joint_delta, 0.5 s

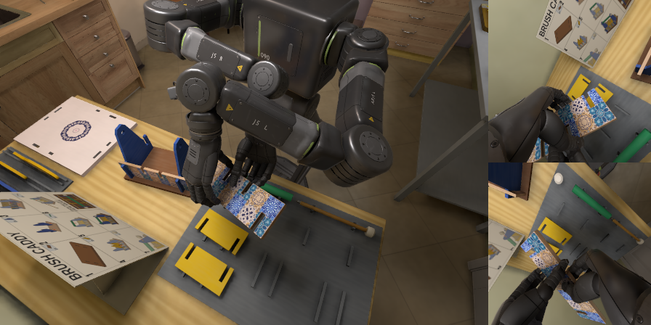R joints 103 -9 -93 88 64 -75 -83, 467 198 282, 94 23 -26, -30 15 -94, 2, tips 16 37 124, 20 56 125, 5 53 125, -12 50 121, -28 52 109. L joints 86 28 -66 95 62 -115 50, 484 157 267, -32 26 -91, -95 -4 32, 69, tips 15 -4 125, 21 -87 125, 4 -88 125, -12 -88 122, -27 -83 109. Torso joints 346. Base. Camera 637 382 720, -42 -39 -82, -67 74 -1

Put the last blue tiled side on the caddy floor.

R501497501500500499502498t505539478i499475488m500489494r501494497l500500500 L501499500499500500499485t502453490i499528496m500514498r500506500l500500500 B500500500
